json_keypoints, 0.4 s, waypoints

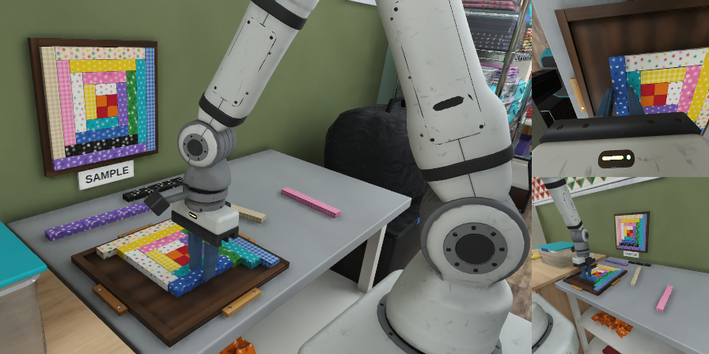R 399 151 33, 0 0 -100, 100 7 0, 24. Base. Camera -43 513 434, 61 -70 -37, -72 -69 9
{"arm": {"points": [399.4, 150.7, 152.8, 377.4, 149.3, 32.8, 421.3, 152.2, 32.7]}, "base": [0.0, 0.0, 0.000]}

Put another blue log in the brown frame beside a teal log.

{"arm": {"points": [400.6, 149.8, 152.7, 370.9, 148.0, 32.8, 429.7, 151.9, 32.7]}}
